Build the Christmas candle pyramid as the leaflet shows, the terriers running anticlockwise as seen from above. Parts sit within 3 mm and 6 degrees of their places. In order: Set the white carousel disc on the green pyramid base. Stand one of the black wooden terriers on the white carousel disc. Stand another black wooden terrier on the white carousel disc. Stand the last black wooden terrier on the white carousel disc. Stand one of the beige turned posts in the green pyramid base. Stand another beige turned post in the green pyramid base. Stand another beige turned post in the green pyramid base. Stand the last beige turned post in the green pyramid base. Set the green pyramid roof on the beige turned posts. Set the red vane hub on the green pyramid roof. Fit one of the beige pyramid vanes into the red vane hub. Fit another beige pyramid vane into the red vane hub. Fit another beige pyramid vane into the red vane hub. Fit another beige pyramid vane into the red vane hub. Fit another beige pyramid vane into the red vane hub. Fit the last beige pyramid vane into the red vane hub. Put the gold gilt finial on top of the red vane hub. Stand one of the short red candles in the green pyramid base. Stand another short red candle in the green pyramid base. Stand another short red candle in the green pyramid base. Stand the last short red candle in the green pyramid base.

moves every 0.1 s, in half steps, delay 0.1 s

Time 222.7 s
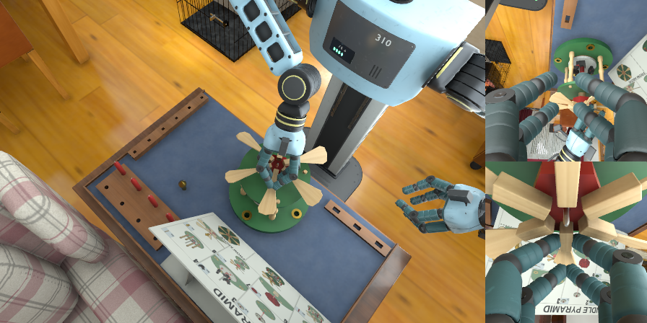C564 R518670318485584448596501474007t519489631i519512631m481506630r481494630e491592406 L585660300452578539442505418016t518516631i519484631m481485631r481516631e673645313

Rt500505498i501491496m500493496r500507496
R500498502t500501500i500501500m500501500r500501500
Rt500498500i500502500m500502500r500498500
Rt500496500i500504500m500504500r500496500
R500488506t500496500r500496500
R502468510m500504500r500496500
R504450514t500499500i500500499m500505500r500494500
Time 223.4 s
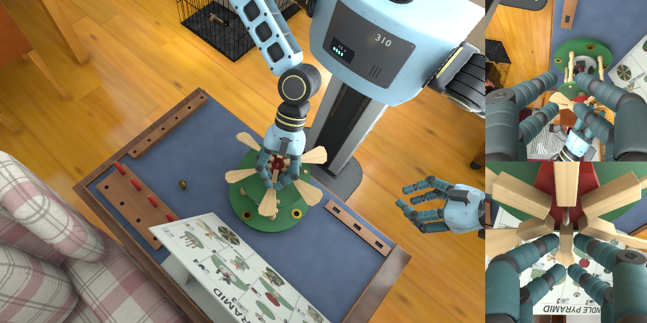C564 R518670318485584448596501474014t519485631i519516631m481510630r481491630e491592407 L585660300452578539442505418016t518516631i519484631m481485631r481516631e673645313

R504442516i500499500m500505500e505480528
R502452514i500500501r500496500
R502472510i500500501m500502501
hold
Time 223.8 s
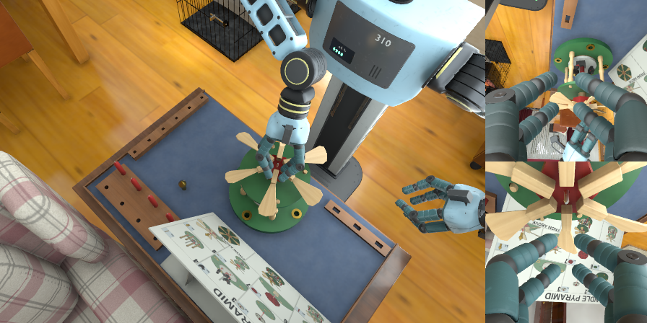C564 R518661320484584448596502474015t519484631i519516631m481515630r481486631e491588411 L585660300452578539442505418016t518516631i519484631m481485631r481516631e673645312

hold
hold
hold
R472486511500496500500t500488500i500512500m500512500r500488501
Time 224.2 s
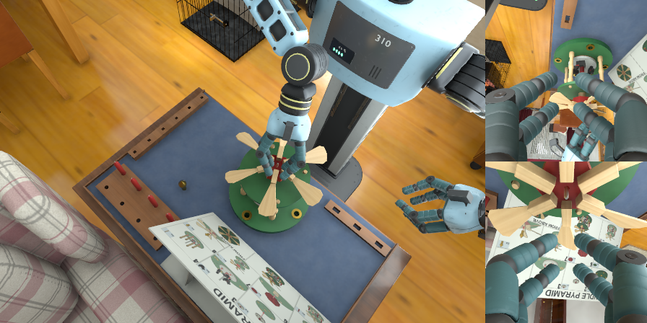C564 R518660320485584448596501474015t519484631i519516631m481516631r481485631e491588412 L585660300452578539442505418016t518516631i519484631m481485631r481516631e673645312

R444476515502490500500t500486500i500514500m500514500r500486501
R410470524506484500500r500488500
R393476528508478500500
R383490528508472502500
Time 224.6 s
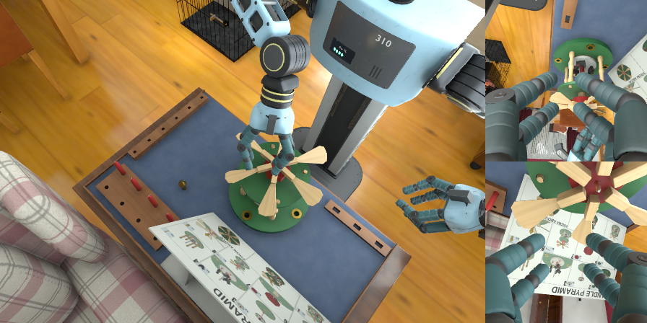C564 R508656322488585449598502480041t519471631i519528632m481528631r481472631e486590418 L585659300452578539442505418016t518516631i519484631m481485631r481516631e673645312

R383508528508470502500
R390536526508468502500
R400560524508466502500
R414582522508466502500
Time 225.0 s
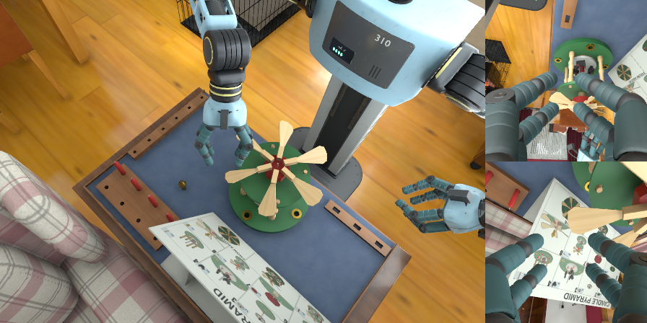C564 R488659327497588452600502499043t519470631i519530632m481530631r481470631e477600428 L585659300452578539442505418016t518516631i519484631m481485631r481516631e673645313

R424594519508464500500e474558503
R430600519506464500500
R434602517504466500500
R434602517504468500500
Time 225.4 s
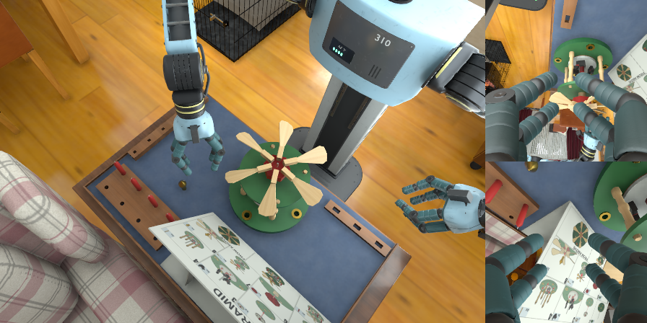C564 R475675330508590457598501521043t519470631i519530632m481530631r481470631e471611429 L585659300452578539442505418016t518516631i519484631m481485631r481516631e673645313

R436604517504470500500
R440604515502472500500
R450602511500476500500
R468590505500484500500
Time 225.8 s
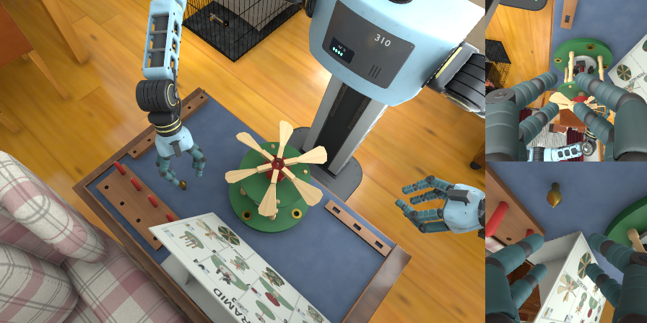C564 R463694332517591461592500539043t519470631i519530632m481530631r481470631e469623427 L585659300452578539442505418016t518516631i519484631m481485631r481516631e673645313

R486572498
R498544496
hold
hold
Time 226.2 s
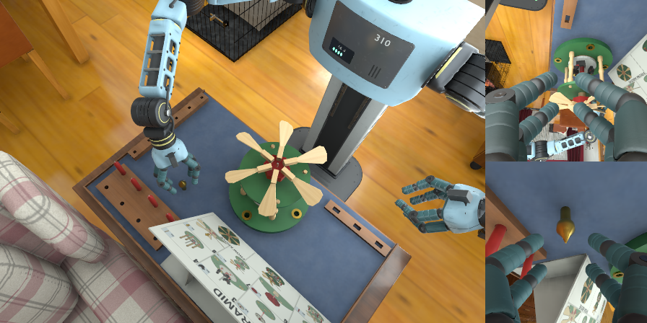C564 R460706332519591462590499544043t519470631i519530632m481530631r481470631e468631423 L585660300452579539442505418016t518516631i519484631m481485631r481516631e673645313

hold
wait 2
R502498500
hold
R502498500
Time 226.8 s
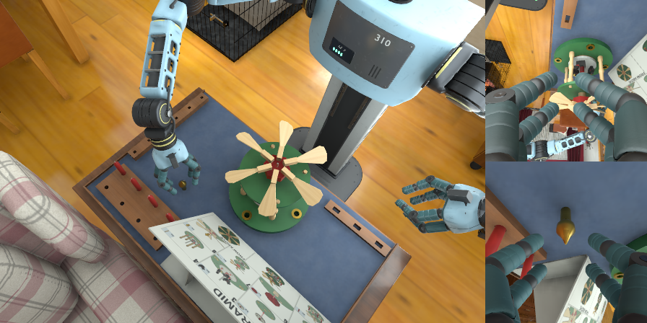C564 R461706332519591462590500543043t519470631i519530632m481530631r481470631e468632423 L585660300452578539442505418016t518516631i519484631m481485631r481516631e673645313

hold
hold
R502512498t500505500i500494500m500495500r500505500
R504526496
R504532496t500505500i500494500m500495500r500505500
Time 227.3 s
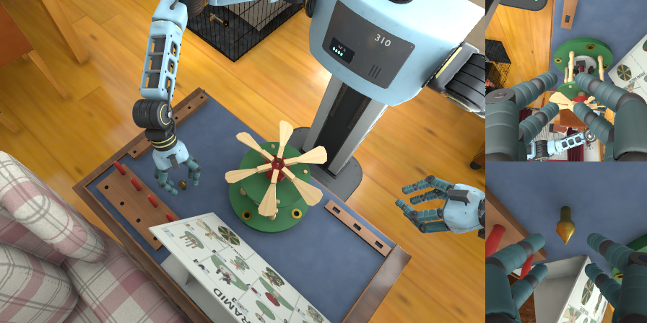C564 R461707331519591462590500544038t519473631i519527632m481528631r481472631e469632423 L585659300452578539442505418016t518516631i519484631m481485631r481516631e673645313

R502528498t500505500i500494500m500494500r500505500
R502516500t500505500i500494500m500494500r500505500
Rt500505500i500494500m500494500r500505500
Rt500505500i500494500m500494500r500505500
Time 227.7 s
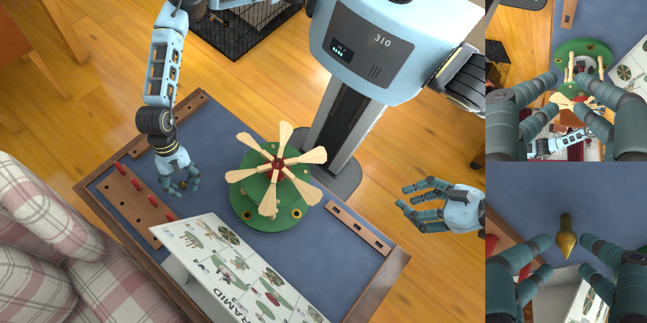C564 R461712330519591462590500543025t519479631i519520632m481521631r481478631e469634421 L585660300452578539442505418016t518516631i519484631m481485631r481516631e673645313

Rt500505500i500494500m500494500r500505500
Rt500503500i500494500m500494500r500505500
Rt500499500i500499499m500494500r500505500
Rm500494500r500505500
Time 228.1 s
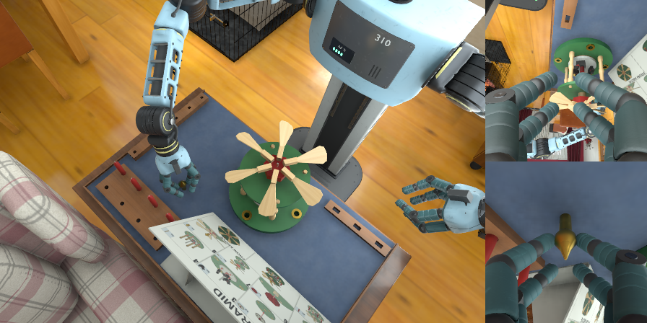C564 R461712330519591462590500543019t519482632i519517632m481514631r481484631e469635421 L585659300452578539442505418016t518516631i519484631m481485631r481516631e673645313

Rm500494500r500505500
Rm500494499r500505500
Rm500494500r500505500
Rr500505500
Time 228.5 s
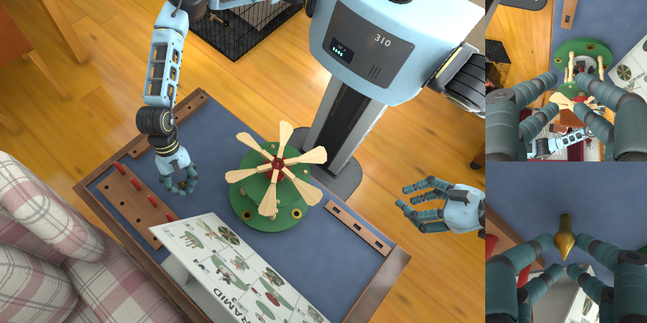C564 R461712330519591462590500543020t519480631i519517631m481507631r481490631e469635421 L585660300452578539442505418016t518516631i519484631m481485631r481516631e673645313

Rr500505500
Rt500504499i500495499m500496498r500504498
Rt500510497i500486495m500487493r500512494
Rt500515494i500478490m500479487r500520488
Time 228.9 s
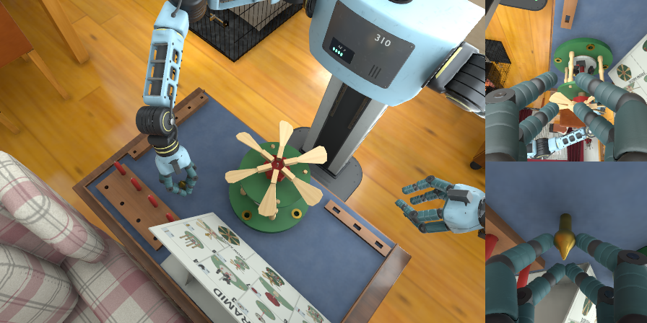C564 R461712330519591462590500543018t519481631i519516631m481505631r481492631e469635421 L585660300452578539442505418016t518516631i519484631m481485631r481516631e673645313

Rt500516493i500476488m500477485r500522486
Ri500476488m500477486r500522487
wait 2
R500494502
R500488502
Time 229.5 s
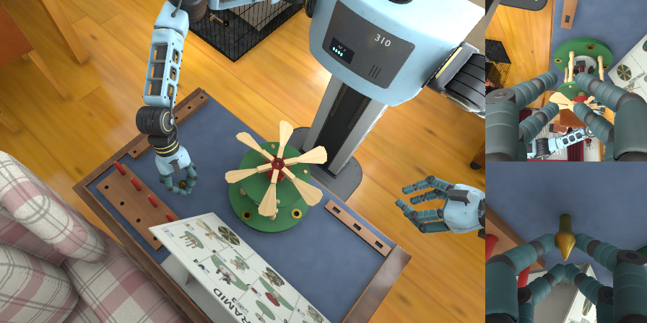C564 R461712330519591462590500543016t519483630i519515631m481504630r481494630e469635421 L585660300452578539442505418016t518516631i519484631m481485631r481516631e673645313

R500480502
R502470502
R504454502
R512436500500504500500
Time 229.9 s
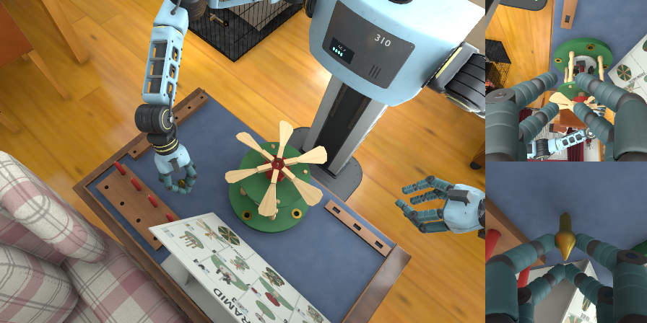C564 R461709330519591462590500543016t519483630i519515631m481504630r481494630e469633421 L585660300452578539442505418016t518516631i519484631m481485631r481516631e673645313

R528418499500510500500e500450514
R544402497500518500500e502438518
R558394497500524500500e506430520
R564390497500526500500e510432516
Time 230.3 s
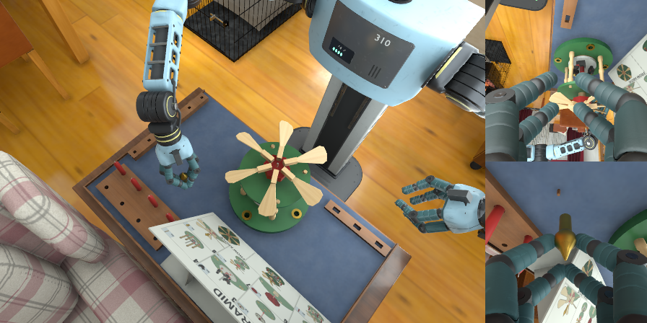C564 R465696330516591461592500538016t519483630i519515631m481504630r481494630e469625424 L584659300452578539442505418016t518516631i519484631m481485631r481516631e673645313

R566392497500530500500e516428512
R566392497500532498500
R568394497500534498500
R570394497500534498500
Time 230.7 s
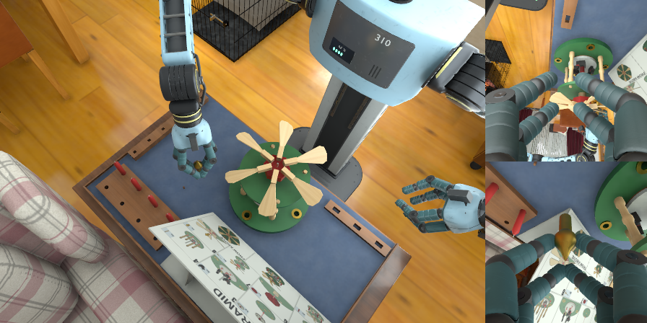C564 R476677329508591458598501521016t519483630i519515631m481504630r481494630e471612427 L585660300452578539442505418017t518516631i519484631m481485631r481516631e673645313

R578402494500534500500
R588412494500532500500
R602432492500532500500
R612450492498530498500
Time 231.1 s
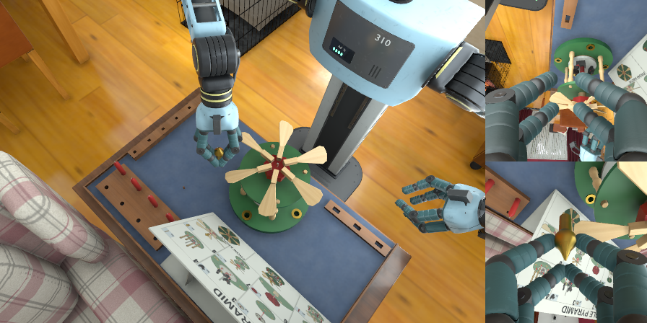C564 R489659328499590457600501500016t519483630i519515631m481504630r481494630e477600426 L585659300452578539442505418017t518516631i519484631m481485631r481516631e673645313

R620474492500528498500
R620492492500526498500e561446449
R602510492500520500500
R578524494498514500500
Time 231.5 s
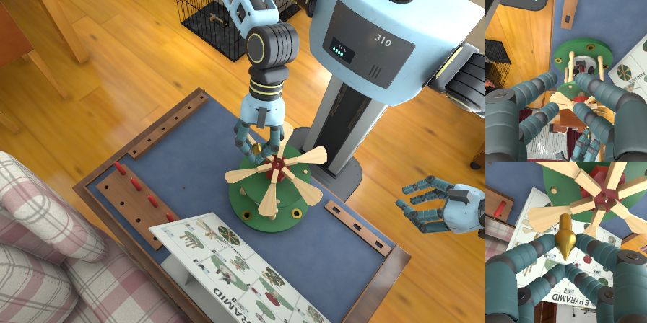C564 R510653326492590458598501482016t519483630i519515631m481504630r481494630e486590419 L585660300452579539442505418016t518516631i519484631m481485631r481516631e673645313

R544526499
R518522504
R502512504500500498500
hold
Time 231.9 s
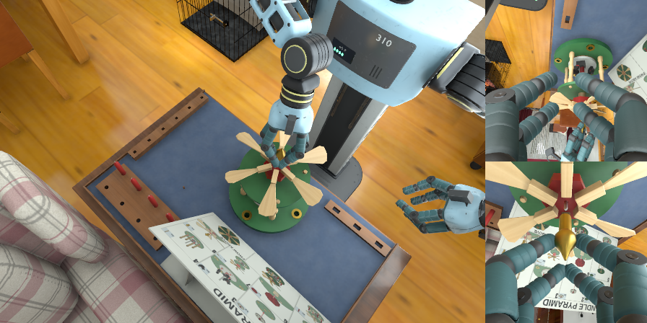C564 R520657325489590458597501476016t519483630i519515631m481504630r481494630e492586413 L585660300452578539442505418016t518516631i519484631m481485631r481516631e673645312

Rt500514494i500475487
hold
hold
hold
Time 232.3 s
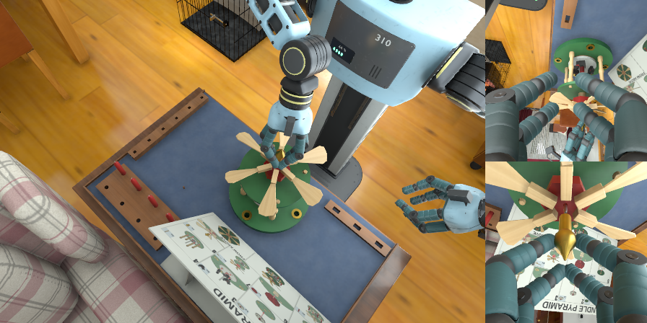C564 R520658325489590458597500476016t519483630i519515631m481504630r481494630e492587413 L585660300452578539442505418016t518516631i519484631m481485631r481516631e673645313

hold
hold
R500500504
hold
hold
R498498504
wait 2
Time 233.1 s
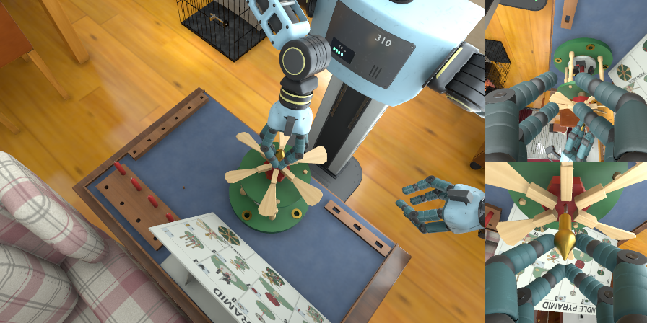C564 R520658325489590458597500476016t519483630i519515631m481504630r481494630e492587413 L585660300452578539442505418016t518516631i519484631m481485631r481516631e673645313

R500504504
R500508504
R500510502
R500510502
R500510502
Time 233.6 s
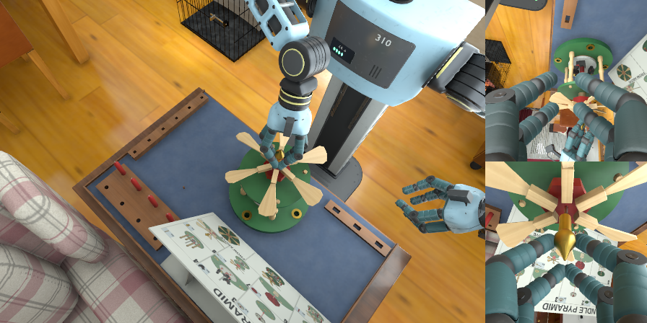C564 R520659325490590458597500476016t519483630i519515631m481504630r481494630e491587413 L585660300452578539442505418016t518516631i519484631m481485631r481516631e673645313

R500510504
R500512504
R500516504
R500520504
